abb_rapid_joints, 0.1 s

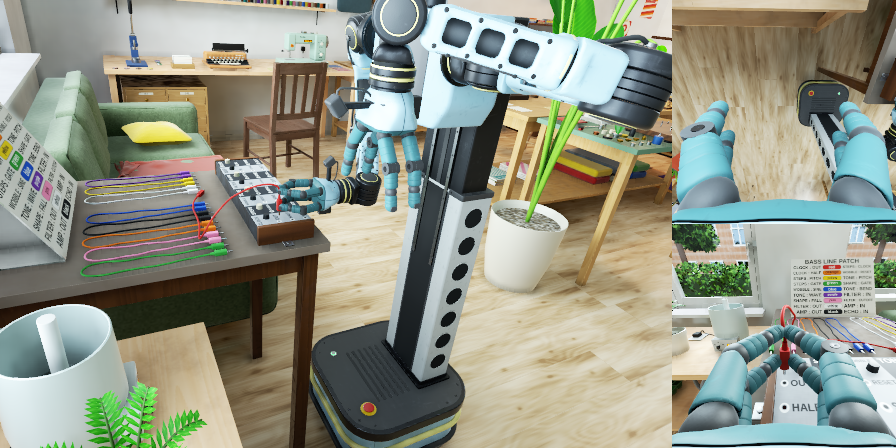R joints -15 12 -59 99 77 61 11, 375 -11 105, 100 0 1, 0 -100 -1, 0, tips 19 -6 132, 19 7 132, -19 11 131, -19 -10 131. L joints 90 88 -78 123 -83 101 -55, 368 363 291, 0 0 -100, 0 -100 0, 112, tips 19 66 131, 19 -66 131, -19 -66 131, -19 66 131. Torso joints 758. Base. Camera 699 867 525, -42 -79 -46, -90 43 8
T_ROB_R: MoveAbsJ [-15.4,12.4,-58.9,99.2,77.4,61.1,11.2], vmax, fine, tool0;
T_ROB_R: g_MoveTo 0.0;
T_ROB_R: Set_thumb [18.7,-6.4,132.0];
T_ROB_R: Set_index [18.6,6.9,132.1];
T_ROB_R: Set_middle [-18.6,11.4,131.2];
T_ROB_R: Set_ring [-18.6,-10.0,130.9];
T_ROB_L: MoveAbsJ [90.1,88.2,-77.6,122.6,-83.1,100.6,-55.0], vmax, fine, tool0;
T_ROB_L: g_MoveTo 111.7;
T_ROB_L: Set_thumb [18.6,66.1,131.0];
T_ROB_L: Set_index [18.6,-66.1,131.0];
T_ROB_L: Set_middle [-18.6,-66.1,131.0];
T_ROB_L: Set_ring [-18.6,66.1,131.0];
Set_torso [758.4];
Set_base [0.0,0.0,0.0];

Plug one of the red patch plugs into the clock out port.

T_ROB_R: MoveAbsJ [-15.3,12.2,-59.0,98.8,77.4,61.1,11.3], vmax, fine, tool0;
T_ROB_R: g_MoveTo 0.1;
T_ROB_R: Set_thumb [18.5,16.6,118.5];
T_ROB_R: Set_index [18.6,-25.7,110.1];
T_ROB_R: Set_middle [-18.6,-20.2,112.1];
T_ROB_R: Set_ring [-18.6,21.0,112.0];
Set_base [-0.1,-0.1,0.0];
